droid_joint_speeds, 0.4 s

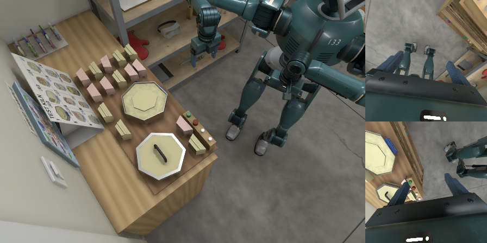R joints 114 81 -90 119 -74 108 -21, 341 -359 1093, 1 2 -100, -88 48 0, 91. L joints 107 12 -87 103 -73 92 -88, 351 -28 1073, 0 0 -100, 0 -100 0, 110. Torso joints 398. Base. Camera 993 -95 1872, -40 -22 -89, -50 86 2

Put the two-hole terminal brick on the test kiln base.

[-0.02, 0.27, 0.07, -0.16, -0.11, 0.02, 0.31, 0.50, 0.00, 0.00, 0.00, 0.00, 0.00, 0.00, 0.00, 0.00, 0.000, 0.000, 0.000, 0.000]
